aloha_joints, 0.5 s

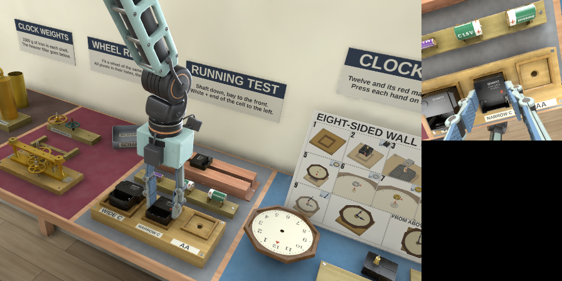R joints 15 39 14 115 -19 28 -15, 465 -29 64, 0 0 -100, 46 -89 0, 50. Torso joints 352. Camera 163 -526 575, 55 66 -51, 80 -60 9
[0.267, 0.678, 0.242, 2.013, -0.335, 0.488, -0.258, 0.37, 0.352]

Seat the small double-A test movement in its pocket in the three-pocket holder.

[0.267, 0.678, 0.242, 2.013, -0.336, 0.488, -0.258, 0.48, 0.352]
